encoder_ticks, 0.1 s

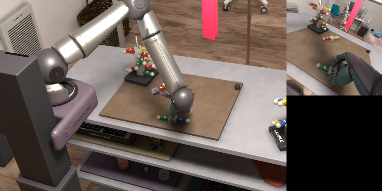R joints 31 76 -34 98 -79 -70 49, 377 -259 38, -4 31 -95, 99 12 0, 34, tips 15 22 124, 24 71 125, 6 72 125, -10 40 66, -21 39 59. Torso joints 821. Base. Camera -837 -837 1176, 69 40 -60, 42 -90 -12
2400,2910,1667,3162,1145,1253,2607,34,15,22,124,24,71,125,6,72,125,-10,40,66,-21,39,59,821,0,0,2048

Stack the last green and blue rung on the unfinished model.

2403,2919,1671,3156,1151,1255,2602,28,15,26,124,24,66,125,6,67,125,-10,40,65,-21,39,59,822,0,0,2048
